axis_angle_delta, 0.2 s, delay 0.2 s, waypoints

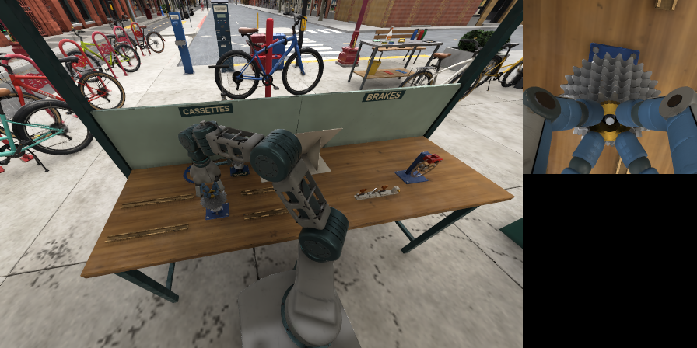R 517 253 154, 0 0 -100, -80 60 0, 22, tips 0 -21 155, 21 0 155, 0 20 155, -20 0 155. Base. Head -12 45. Camera 19 146 719, 69 -15 -71, -21 -98 0

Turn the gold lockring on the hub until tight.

position: 0.1 -0.1 -0.2; rotation: -0.01 0.00 -1.00 52.0; gripper: 0.7; thumb: 0.0 0.5 -0.2; index: -1.0 0.0 -0.4; middle: 0.0 -1.0 -0.5; ring: 1.0 0.0 -0.5
base: 0.0 0.0 0.0
